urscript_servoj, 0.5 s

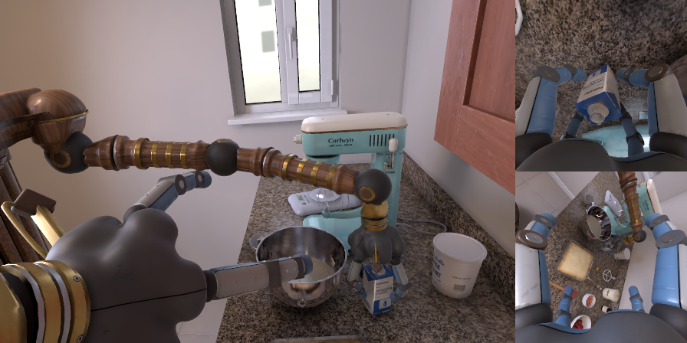R joints 59 67 -43 107 111 -93 49, 641 -253 1356, 18 81 -56, 98 -9 18, 195, tips 0 -110 179, 109 0 179, 0 109 179, -109 0 179. L joints 12 82 -86 41 -100 82 -117, 936 121 992, 9 -1 -100, -83 -56 -8, 83, tips 0 52 179, 50 0 178, 0 -51 178, -51 0 178. Torso joints 384. Camera 753 -508 1586, -15 91 -38, 99 12 -10
servoj([1.0294, 1.1675, -0.7549, 1.8732, 1.9402, -1.6183, 0.8479]) # right
rq_move(0) # right
set_thumb([0.000, -0.110, 0.179]) # right
set_index([0.109, 0.000, 0.179]) # right
set_middle([0.000, 0.109, 0.179]) # right
set_ring([-0.109, 0.000, 0.179]) # right
servoj([0.2014, 1.4398, -1.5001, 0.7119, -1.7534, 1.4268, -2.0390]) # left
rq_move(147) # left
set_thumb([0.000, 0.052, 0.179]) # left
set_index([0.050, 0.000, 0.178]) # left
set_middle([0.000, -0.051, 0.178]) # left
set_ring([-0.051, 0.000, 0.178]) # left
set_torso([0.384])

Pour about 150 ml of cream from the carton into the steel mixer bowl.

servoj([0.2072, 1.4501, -1.4981, 0.7243, -1.7491, 1.4375, -2.0333]) # left
rq_move(137) # left
set_thumb([0.000, 0.055, 0.178]) # left
set_index([0.056, 0.000, 0.179]) # left
set_middle([0.000, -0.055, 0.179]) # left
set_ring([-0.056, 0.000, 0.178]) # left
